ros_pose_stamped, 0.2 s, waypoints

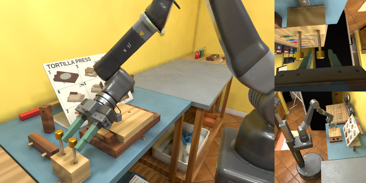R 524 297 133, 12 86 -50, -99 13 -2, 46. Base. Camera 202 556 429, 43 -82 -37, -88 -47 2
pose: {position: {x: 0.5244, y: 0.2966, z: 0.1328}, orientation: {x: -0.576, y: 0.647, z: 0.322, w: 0.381}}
gripper: {position: 0.0457}
base: {forward: 0.0000, left: 0.0000, turn_left: 0.000}

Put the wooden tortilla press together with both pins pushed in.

pose: {position: {x: 0.5239, y: 0.2963, z: 0.1329}, orientation: {x: -0.576, y: 0.646, z: 0.322, w: 0.383}}
gripper: {position: 0.0057}
